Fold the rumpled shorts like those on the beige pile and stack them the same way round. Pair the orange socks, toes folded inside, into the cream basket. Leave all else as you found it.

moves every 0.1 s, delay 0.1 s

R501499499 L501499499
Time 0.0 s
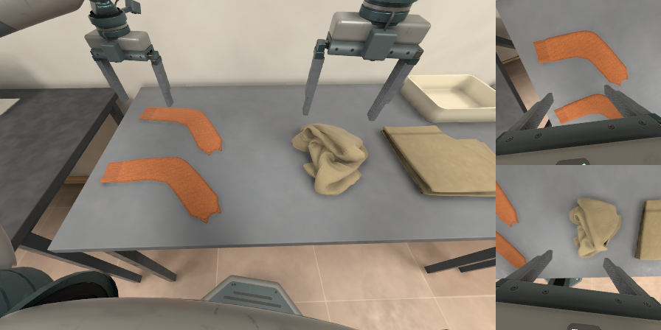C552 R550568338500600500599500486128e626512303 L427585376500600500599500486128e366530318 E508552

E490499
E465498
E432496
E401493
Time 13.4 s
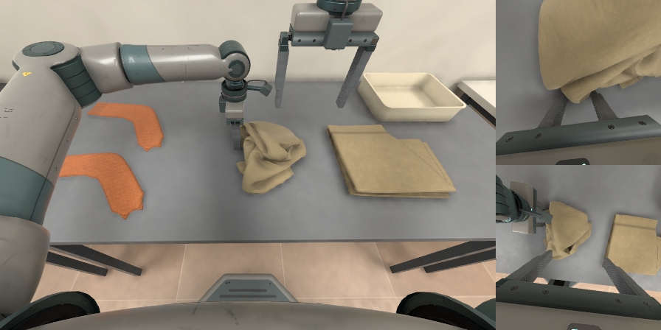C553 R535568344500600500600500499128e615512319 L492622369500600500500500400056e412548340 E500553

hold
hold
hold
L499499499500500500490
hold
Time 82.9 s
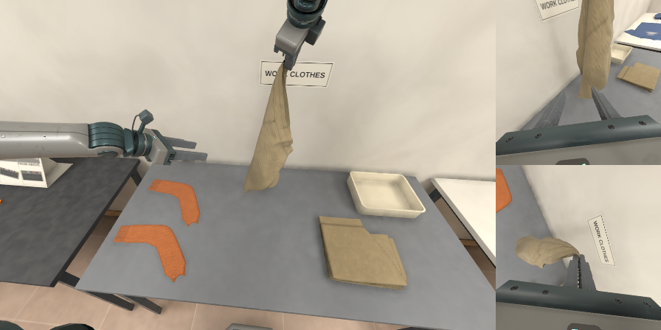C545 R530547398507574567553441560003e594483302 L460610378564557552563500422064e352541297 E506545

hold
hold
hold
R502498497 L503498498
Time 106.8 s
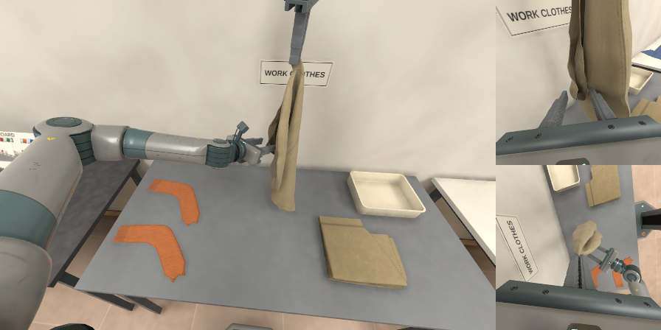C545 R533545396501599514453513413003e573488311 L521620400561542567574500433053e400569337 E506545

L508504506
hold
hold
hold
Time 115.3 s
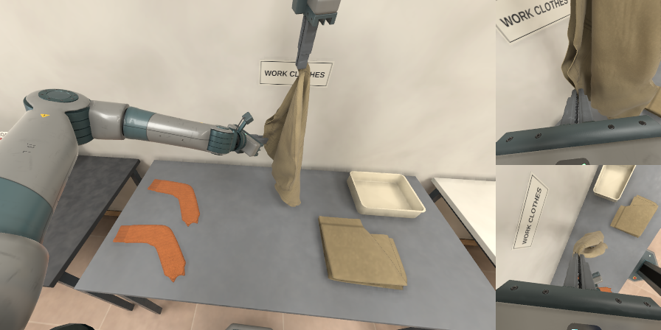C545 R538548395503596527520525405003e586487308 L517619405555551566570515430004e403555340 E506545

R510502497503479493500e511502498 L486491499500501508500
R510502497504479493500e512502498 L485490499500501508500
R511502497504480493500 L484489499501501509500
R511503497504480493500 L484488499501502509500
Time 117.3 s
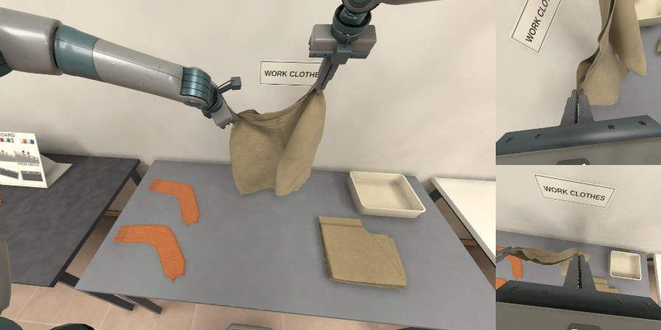C545 R555562395505587549600498494003e611494301 L489594405529570565544551426004e397515330 E506545

R504510499503482489500e504505501 L489481498501502509500
R503509499503482488500e503504501 L490481498501502508500
R502509499503482488500e503505502 L491481498501501508500e504489496
R502509499503482488500e503505502 L492483497501501508500e502494498
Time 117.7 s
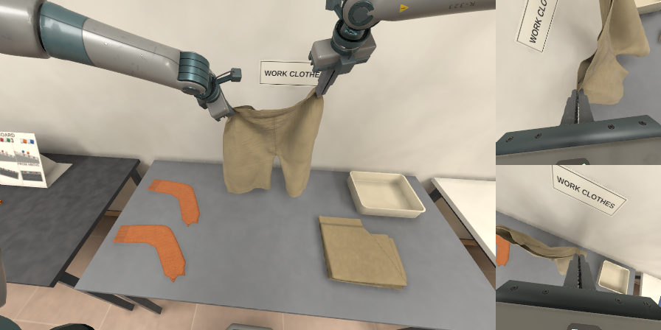C545 R556566395506585553598484515003e613495301 L486588405523572565537556426004e399508327 E506545

R501509499503482488500 L493484497501501508500e502497499
R501508499503482487500 L493485498501502508500
R501507499503482487500 L494485498501501507500
R501506499503482487500 L494485498501501507500
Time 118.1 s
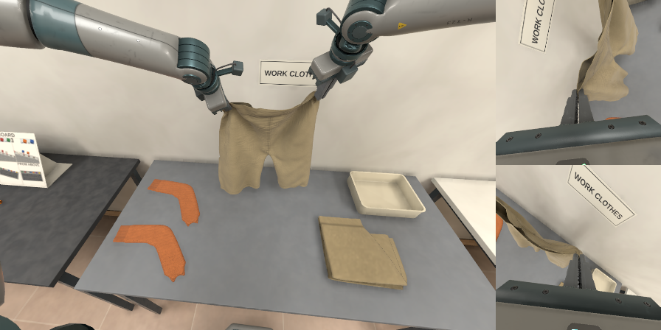C545 R557570396506582557588469535003e614496300 L483583405517573566530560426004e399505326 E506545

R500506499503483487500 L495486497501501507500
R500506499503483487500 L495487497501501507500
R500505499503483486500 L495488498501501506500
R500504499503483486500 L495489499501501505500
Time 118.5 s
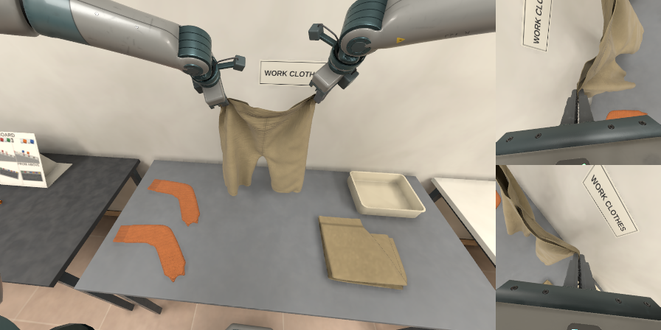C545 R557572396506579561573455551003e615497301 L481578405512574566525563426004e401501324 E506545

R500504499503483486500e498499502 L495490498500501505500
R499503499503484486500e497498501 L496490498500501505500
R499502498503485487500 L497491498501501504500
R500501498502489490500 L498494498
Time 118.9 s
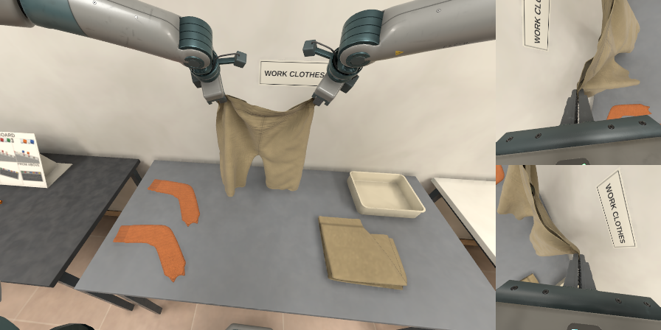C545 R557574396507576565553442562003e615497300 L480575405508574566520564426004e402498323 E506545

hold
L499498498500500501500
hold
hold
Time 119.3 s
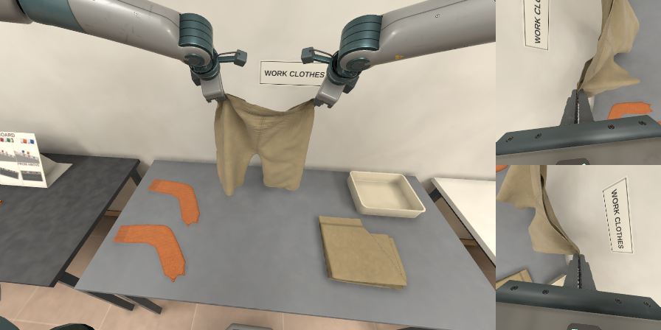C545 R557574396507575566544438565003e615496300 L480574404507574567518565426004e402497323 E506545

hold
hold
hold
R499498499
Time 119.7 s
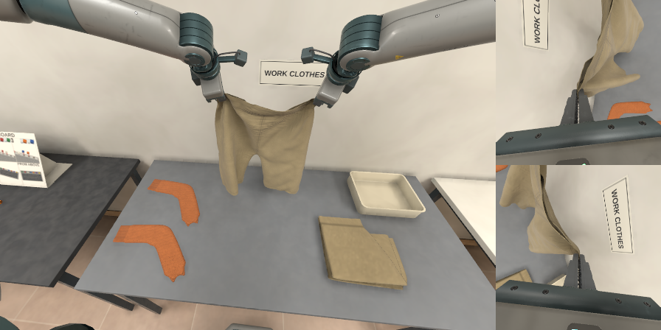C545 R557574396507575566544438565003e615496300 L480574404507574567518565426004e403497323 E506545

R498498499 L499498498
hold
R499499498
hold
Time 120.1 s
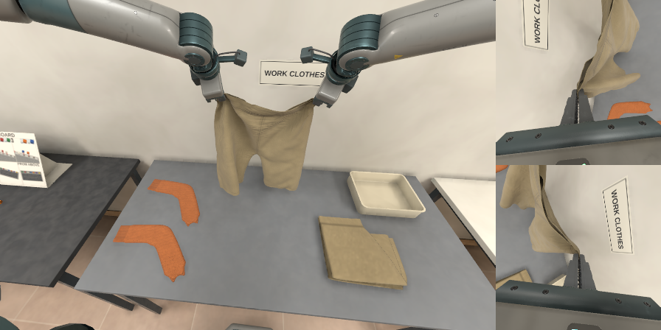C545 R556574396507575566544438565003e614496300 L479574404507574567518565426004e402497323 E506545

hold
hold
hold
hold
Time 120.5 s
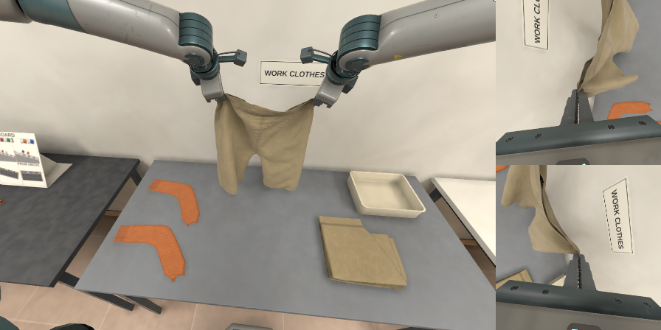C545 R556574396507575566544438565003e614496300 L479574404507574567518565426004e402497323 E506545

hold
hold
hold
hold
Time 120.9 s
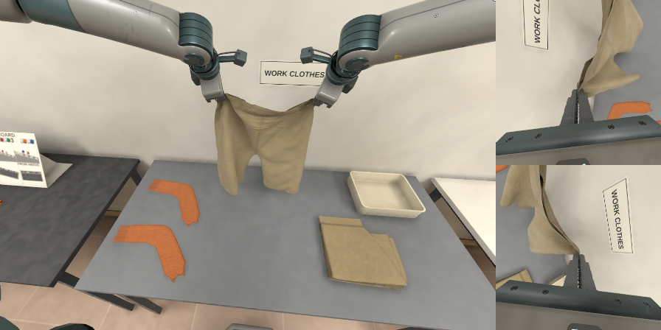C545 R556574396507575566544438565003e614496300 L479574404507574567518565426004e402497323 E506545

hold
hold
hold
hold
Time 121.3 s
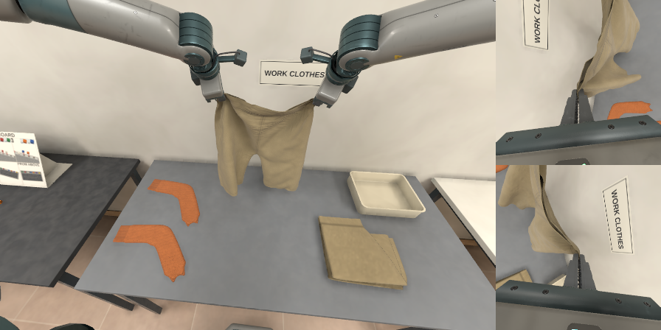C545 R556574396507575566544438565003e614496300 L479574404507574567518565426004e402497323 E506545

hold
hold
hold
hold
